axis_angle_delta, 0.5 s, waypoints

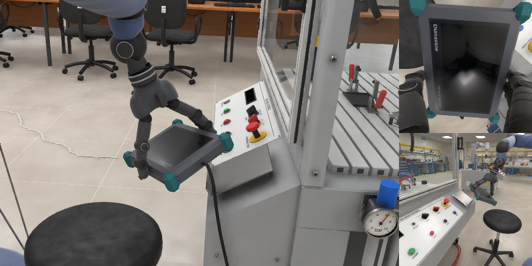R 702 -96 778, 40 7 -92, 72 59 36, 152, tips 0 -97 174, 15 94 175, -15 94 175. Camera 790 -1013 1196, -4 93 -38, 100 5 4

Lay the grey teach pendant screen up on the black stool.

position: -7.0 -2.2 -3.1; rotation: -0.34 0.12 0.93 22.0; gripper: 15.2; thumb: 0.0 2.8 1.0; index: 0.0 -1.7 0.6; middle: 0.0 -1.6 0.6
